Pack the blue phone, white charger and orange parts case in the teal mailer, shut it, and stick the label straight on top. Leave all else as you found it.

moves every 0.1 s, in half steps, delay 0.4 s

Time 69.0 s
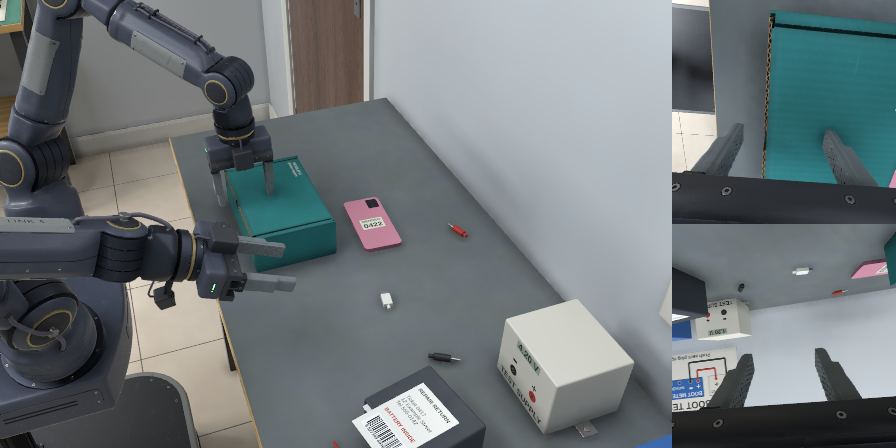C538 R478654435588539526474495596061e366597382 L453677510502600500595498532080e386588539

L501474501499500501491
L515458505497500500500
L531450507494500500468
L548448511492500500500
L562448514489500497460
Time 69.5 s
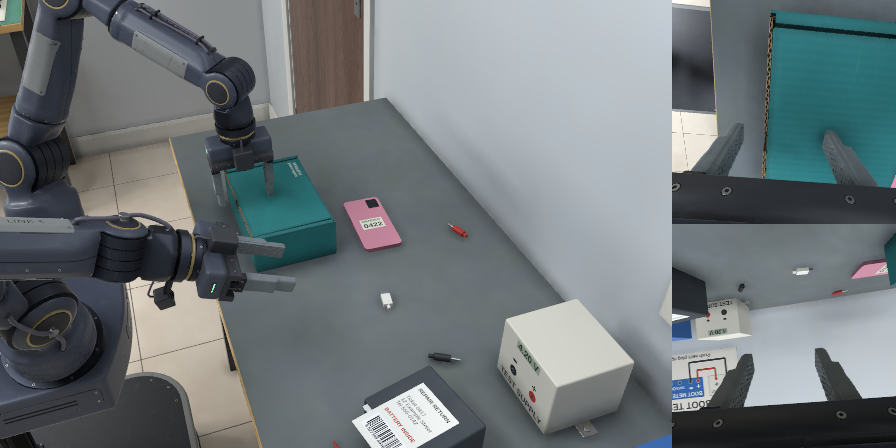C538 R478654435588539526474495596061e366597382 L453677510501600500595499532079e386588540

L566452516488500495462
L563456516488500495460
L552464513488500495500
L539472511488500495500
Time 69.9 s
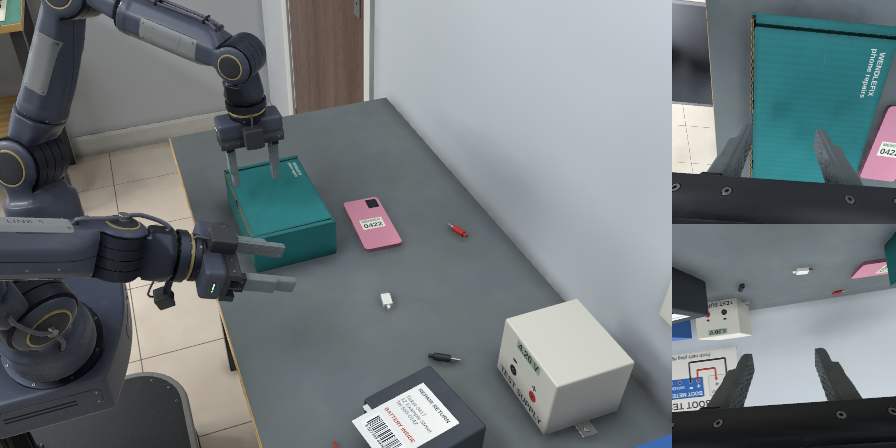C538 R478654435588539526474495596061e366597382 L460667512502600496595500532054e388589540

L519484507
L504494502
hold
hold
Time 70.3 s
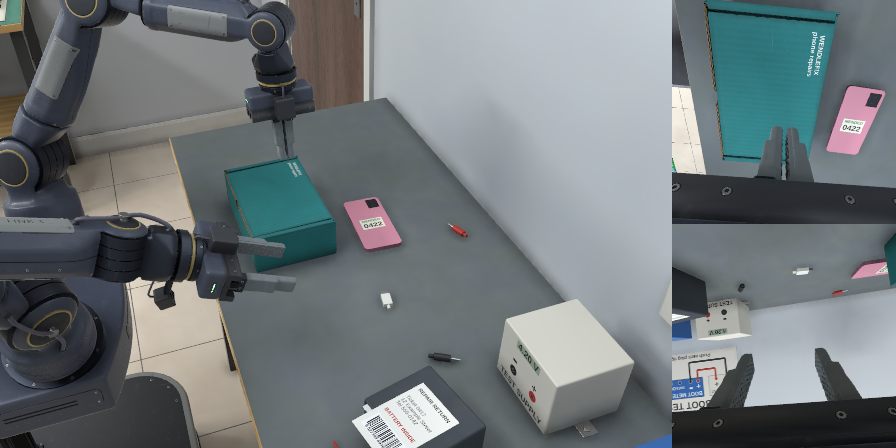C538 R478654435588539526474495596061e366597382 L474657515504599487595500532000e395594542

hold
hold
hold
L497498503
